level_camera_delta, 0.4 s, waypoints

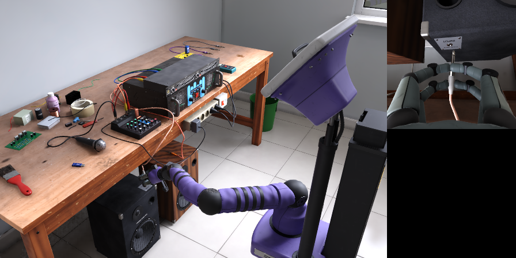R -258 1148 1460, -65 55 53, -63 0 -77, 0, tips 18 -8 130, 18 5 130, -18 12 130, -18 -13 131. Camera 1613, -1 51 86, 100 1 0

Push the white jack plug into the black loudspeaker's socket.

R493513519495502505500t500501500i500497498m500497499r500503498
